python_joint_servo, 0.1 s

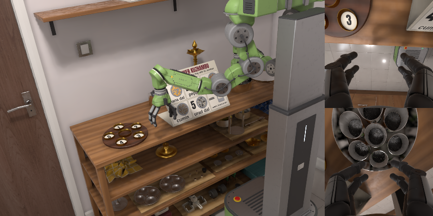R joints -3 -7 41 81 115 153 -108, 476 -176 94, 0 0 -100, -69 -72 0, 57, tips 18 -38 146, 18 35 146, -18 35 147, -18 -35 146. L joints 59 -21 68 66 59 -147 92, 278 525 121, 0 0 -100, 1 -100 0, 99, tips 18 58 147, 18 -58 147, -18 -58 146, -18 58 146. Torso joints 750. Base. Camera -952 1180 883, 79 -42 -45, -51 -86 -9
right.servo_j([-0.053, -0.122, 0.710, 1.419, 2.015, 2.676, -1.881])
right.gripper.move(0.057)
right.move_thumb(0.018, -0.038, 0.146)
right.move_index(0.018, 0.035, 0.146)
right.move_middle(-0.018, 0.035, 0.147)
right.move_ring(-0.018, -0.035, 0.146)
left.servo_j([1.027, -0.372, 1.180, 1.157, 1.037, -2.573, 1.598])
left.gripper.move(0.099)
left.move_thumb(0.018, 0.058, 0.147)
left.move_index(0.018, -0.058, 0.147)
left.move_middle(-0.018, -0.058, 0.146)
left.move_ring(-0.018, 0.058, 0.146)
torso.move(0.750)
base.move(0.000, 0.000, 0.000)

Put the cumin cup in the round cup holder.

right.servo_j([-0.064, -0.145, 0.710, 1.428, 2.045, 2.640, -1.953])
right.gripper.move(0.065)
right.move_thumb(0.018, -0.041, 0.146)
right.move_index(0.018, 0.041, 0.147)
right.move_middle(-0.018, 0.041, 0.147)
right.move_ring(-0.018, -0.041, 0.147)
left.gripper.move(0.100)
left.move_middle(-0.018, -0.058, 0.147)
left.move_ring(-0.018, 0.058, 0.147)
